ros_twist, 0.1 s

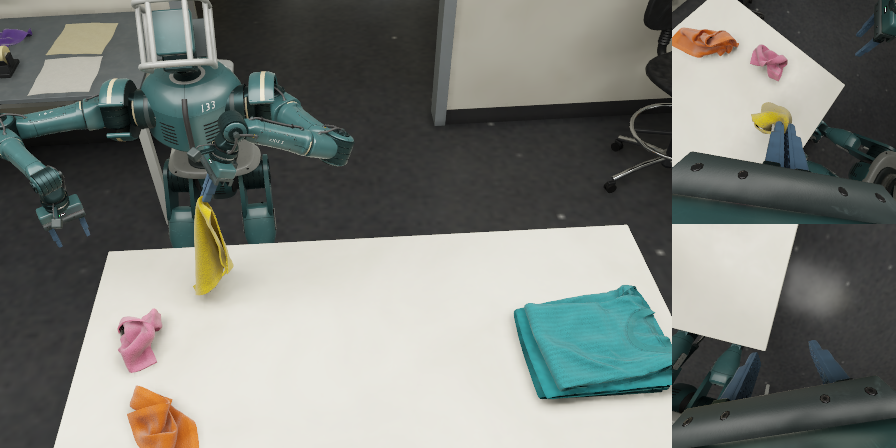R 379 -331 973, -1 0 -100, 49 -87 -1, 68. L 433 81 1151, 19 -44 -88, -90 -43 2, 3. Base. Camera 1669 423 2281, -70 -1 -71, 3 100 -4

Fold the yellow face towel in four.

right_twist: {linear: {x: 0.000, y: 0.000, z: 0.000}, angular: {x: 0.00, y: 0.00, z: 0.00}}
right_gripper: {position: 0.068}
left_twist: {linear: {x: 0.030, y: 0.051, z: 0.136}, angular: {x: -0.11, y: -0.03, z: -0.57}}
left_gripper: {position: 0.001}
cmd_vel: {linear: {x: 0.000, y: 0.000}, angular: {z: 0.00}}
